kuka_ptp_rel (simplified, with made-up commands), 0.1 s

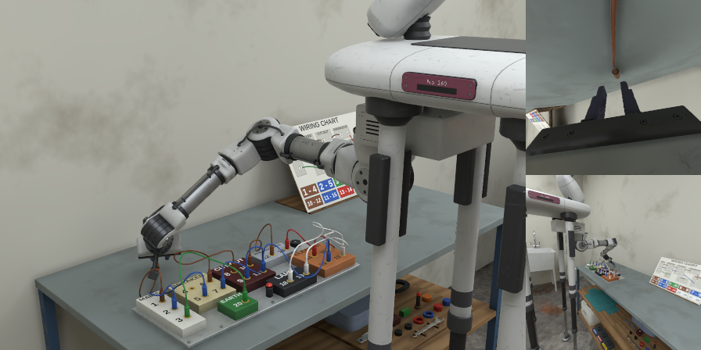R joints 4 97 -122 91 53 -87 -51, 819 212 40, 65 -41 -64, 53 85 -1, 26. Torso joints 666. Base. Camera -566 1093 772, 70 -65 -30, -68 -73 -2

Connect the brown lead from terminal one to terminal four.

PTP_REL {A1 -0.25, A2 -0.75, A3 -0.29, A4 -0.72, A5 -0.49, A6 0.30, A7 0.12}
